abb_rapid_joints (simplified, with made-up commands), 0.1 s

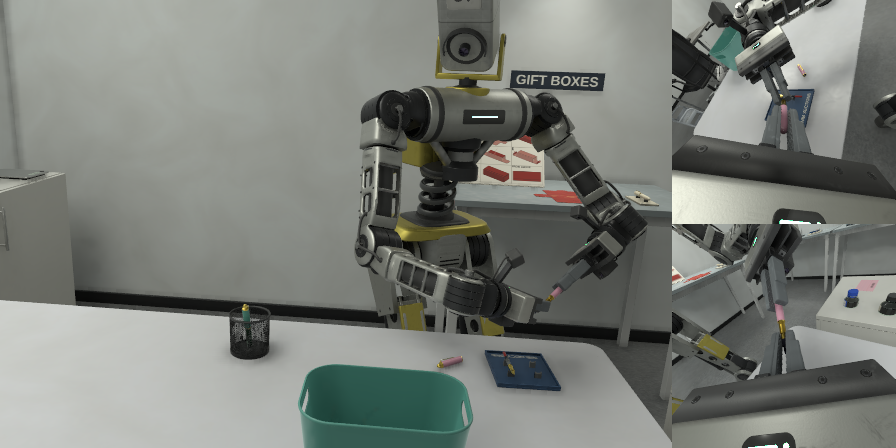R joints 17 13 -5 77 -91 95 -87, 422 -81 117, -10 96 -26, 99 11 0, 7. L joints 27 29 -45 102 -99 55 88, 414 -20 145, 9 -86 -50, -75 27 -60, 10. Torso joints 420. Base. Camera 1198 -893 528, -87 42 -25, 43 90 3
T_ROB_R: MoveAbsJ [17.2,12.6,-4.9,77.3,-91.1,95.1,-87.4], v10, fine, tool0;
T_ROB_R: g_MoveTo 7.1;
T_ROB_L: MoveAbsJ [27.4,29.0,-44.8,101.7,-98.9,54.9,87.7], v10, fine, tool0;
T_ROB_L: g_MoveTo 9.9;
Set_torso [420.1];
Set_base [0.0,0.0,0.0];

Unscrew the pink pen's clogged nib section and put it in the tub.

T_ROB_R: MoveAbsJ [17.1,12.6,-5.0,77.4,-91.0,95.4,-87.3], v20, fine, tool0;
T_ROB_R: g_MoveTo 0.0;
T_ROB_L: MoveAbsJ [26.1,28.1,-43.0,101.8,-100.6,55.7,114.8], v80, fine, tool0;
T_ROB_L: g_MoveTo 0.0;
